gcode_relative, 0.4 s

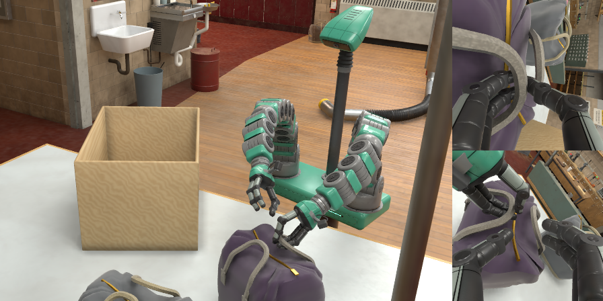R 842 298 343, 62 66 -42, 74 -30 61, 36, tips 0 -27 146, 12 26 147, -12 26 147. L 884 377 293, 84 -28 -47, 39 -28 87, 0, tips 0 4 142, 12 -14 147, -12 -11 146. Camera 1962 1131 1152, -68 -61 -41, -67 74 3

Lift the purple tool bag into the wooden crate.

T1 G91 G1 X0.0 Y-0.8 Z-0.3 A0.0 B0.0 C-0.1 S36.8
T2 G91 G1 X-30.2 Y-21.2 Z-4.7 A0.1 B0.2 C3.3 S0.0
T2 M100 (thumb) 0.0 0.7 1.1
